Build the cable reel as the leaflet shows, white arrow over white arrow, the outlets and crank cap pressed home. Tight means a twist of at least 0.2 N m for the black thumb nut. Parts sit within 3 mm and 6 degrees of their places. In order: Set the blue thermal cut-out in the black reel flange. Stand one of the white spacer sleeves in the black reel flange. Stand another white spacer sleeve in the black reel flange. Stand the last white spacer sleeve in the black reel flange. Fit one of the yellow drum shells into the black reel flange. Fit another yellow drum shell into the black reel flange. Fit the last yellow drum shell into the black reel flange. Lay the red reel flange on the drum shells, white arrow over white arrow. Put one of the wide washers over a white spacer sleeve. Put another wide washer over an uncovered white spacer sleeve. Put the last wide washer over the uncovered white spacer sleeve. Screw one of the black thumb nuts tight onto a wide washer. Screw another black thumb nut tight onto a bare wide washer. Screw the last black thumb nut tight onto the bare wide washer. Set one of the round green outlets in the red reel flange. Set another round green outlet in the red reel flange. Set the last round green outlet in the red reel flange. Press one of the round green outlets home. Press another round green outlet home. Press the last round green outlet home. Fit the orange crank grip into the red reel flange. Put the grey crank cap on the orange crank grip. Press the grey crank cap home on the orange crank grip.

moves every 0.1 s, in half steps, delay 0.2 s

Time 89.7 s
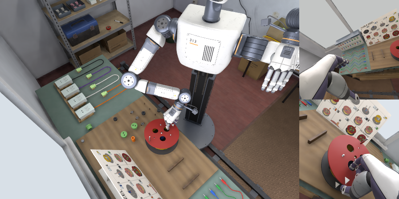C554 R518773394498600496422496437023t516520624i516571625m506545563r490542556l478542551e461711437 L608652380500600500545500589096t515512623i521394624m504394625r487393622l472396602e686651386

Rt501530489i501487496e527554569
Re532552568
Re539550565
Rt501527490i502485495e544546564
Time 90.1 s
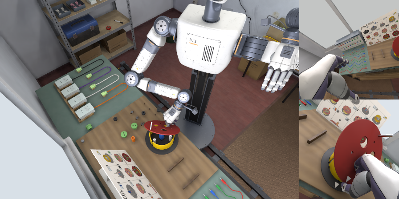C554 R518773394498600497422496437011t518525624i517558622m507545563r490542556l478542551e465722451 L608652380500600500545500589096t515512623i521394624m504394625r487393622l472396602e686651387

Re551542566
Re556538564
Rt500528490e563536562
Re568532560
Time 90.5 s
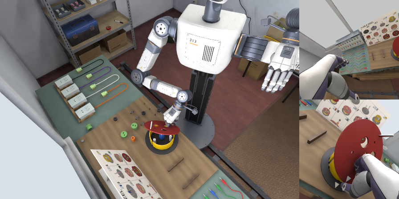C554 R517773394498600497422496437011t518525624i517559622m507545563r490542556l478542551e474732465 L608652380500600500545500589096t515512623i521394624m504394625r487393622l472396602e686651386

Re573528556
Re579524555
R500500500e562514540
Re530504519
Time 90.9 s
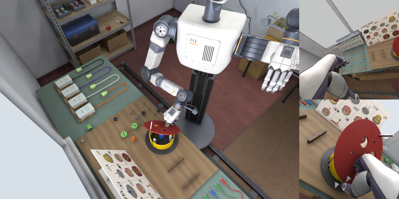C554 R518773394498600497422496437012t517525624i517559622m507545563r490542556l478542551e488739478 L608652380500600500545500589096t515512623i521394624m504394625r487393622l472396602e686651386

Ri502486495
hold
hold
R500498500t501523493i501489497
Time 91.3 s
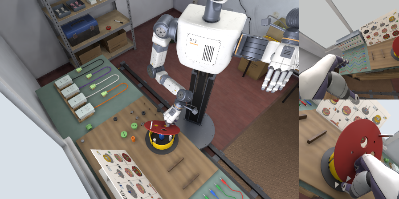C554 R518773394498600496422496437012t517525624i517559622m507545563r490542556l478542551e496741483 L608652380500600500545500589096t515512623i521394624m504394625r487393622l472396602e686651387

R502498501500500500500t500509498i500496499
Rt500499500i500501500
Rt500497500i500503500
Rt500496499i500504500
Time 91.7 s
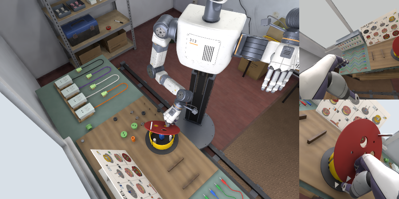C554 R518773395498600496422496437012t517525624i518559623m506545563r490542556l478542551e496741483 L608652380500600500545500589096t515512623i521394624m504394625r487393622l472396602e686651387

Rt500485499i499519502m500499505r500498503l500499501
R500500500t499486500i498525502m500499507r500498506l501498505
Rt498491501i497525501m500500506r500498506l500498504
Ri498507501m500500506r500500503l501498504
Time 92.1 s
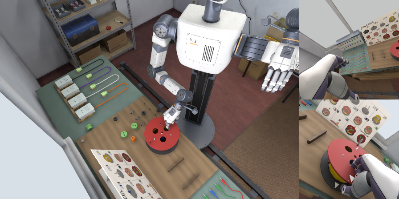C554 R518773394498600496422496437024t517517624i518569624m506544564r490542557l478542551e496741483 L608652380500600500545500589096t515512623i521394624m504394625r487393622l472396602e686651387

Rt499501500i499497500m500500505r500500502l500499504
Rt500501500i500494500r500500502l501500504
R500496500r500500502l501500502
R497470501500498500500r500500502l500500501
